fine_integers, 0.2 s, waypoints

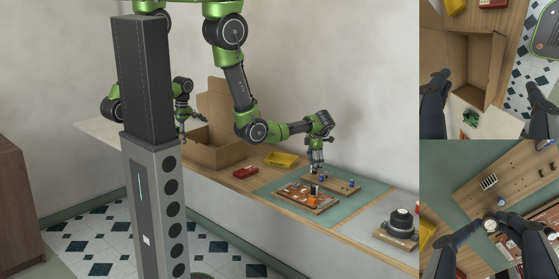R 539 -260 907, 0 -1 -100, -46 -89 1, 22, tips 0 -20 145, 12 19 147, -12 19 147. L 263 229 1023, 49 3 -87, -87 -4 -50, 126, tips 0 75 145, 12 -74 147, -12 -74 147. Base. Camera -881 -1315 1721, 58 73 -36, 77 -64 -5
53863,-25953,90715,30425,-7436,-34,2169,0,-1954,14497,1152,1924,14669,-1151,1924,14662,26337,22878,102303,-19706,18785,-4965,12610,0,7517,14543,1152,-7408,14653,-1151,-7408,14653,0,0,0

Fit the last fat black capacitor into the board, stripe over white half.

48146,-28256,90898,27335,-15226,-50,726,0,-1095,14209,1152,1234,14469,-1152,1171,14454,26357,22885,102296,-19703,18778,-4985,12610,0,7519,14542,1152,-7410,14652,-1152,-7410,14652,-7,0,0
